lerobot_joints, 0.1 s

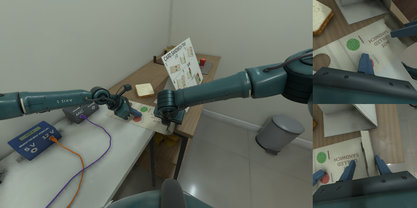R joints 102 9 -117 97 -111 70 112, 500 -15 28, 46 -10 -88, -27 -96 -4, 58. L joints 84 51 -102 97 -80 34 -24, 533 139 17, 32 -58 -75, -87 -49 0, 0. Torso joints 358. Base. Head 6 40. Camera 111 7 446, 76 8 -64, 10 -99 0
{"right_j1.pos": 101.6, "right_j2.pos": 9.4, "right_j3.pos": -116.6, "right_j4.pos": 97.5, "right_j5.pos": -110.7, "right_j6.pos": 70.0, "right_j7.pos": 111.5, "right_grip.pos": 53, "left_j1.pos": 84.0, "left_j2.pos": 51.2, "left_j3.pos": -102.3, "left_j4.pos": 97.2, "left_j5.pos": -79.7, "left_j6.pos": 34.0, "left_j7.pos": -23.9, "left_grip.pos": 0, "t1.pos": 358.4, "forward.pos": 0.0, "left.pos": 0.0, "turn_left.pos": 0.0, "pan.pos": 6.0, "tilt.pos": 40.0}

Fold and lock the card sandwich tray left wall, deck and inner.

{"right_j1.pos": 101.4, "right_j2.pos": 3.6, "right_j3.pos": -115.7, "right_j4.pos": 90.3, "right_j5.pos": -106.0, "right_j6.pos": 73.4, "right_j7.pos": 106.4, "right_grip.pos": 47, "left_j1.pos": 83.3, "left_j2.pos": 50.3, "left_j3.pos": -103.1, "left_j4.pos": 96.0, "left_j5.pos": -80.0, "left_j6.pos": 34.3, "left_j7.pos": -24.0, "left_grip.pos": 0, "t1.pos": 357.4, "forward.pos": 0.0, "left.pos": 0.1, "turn_left.pos": 0.0, "pan.pos": 6.0, "tilt.pos": 40.1}
